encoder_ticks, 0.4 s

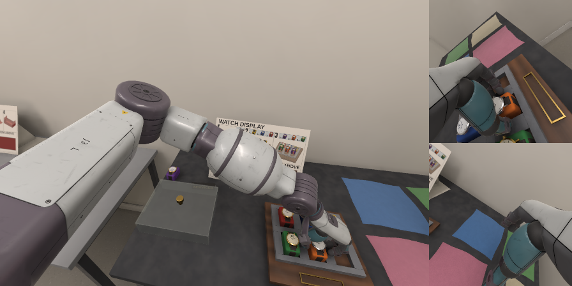R joints 13 146 -40 110 25 19 106, 538 -634 1178, 0 0 -100, 100 0 0, 119, tips 21 -13 152, 30 130 154, 6 130 155. L joints 112 9 -115 105 71 -29 16, 505 -267 901, 5 0 -100, 0 100 0, 54, tips 21 -21 153, 30 -95 155, 6 -95 155. Torso joints 500. Base. Head 10 35. Camera 189 15 1486, 81 14 -57, 17 -98 0
2198,3714,1598,3302,2336,2260,3257,119,21,-13,152,30,130,154,6,130,155,3326,2146,735,3246,2858,1715,2236,54,21,-21,153,30,-95,155,6,-95,155,500,0,0,2048,2162,2446

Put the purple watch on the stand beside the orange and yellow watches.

2197,3713,1599,3302,2336,2260,3257,119,21,-13,152,30,130,154,6,130,155,3359,2155,756,3267,2897,1697,2229,54,21,-21,153,30,-96,155,6,-95,154,501,0,0,2048,2162,2445
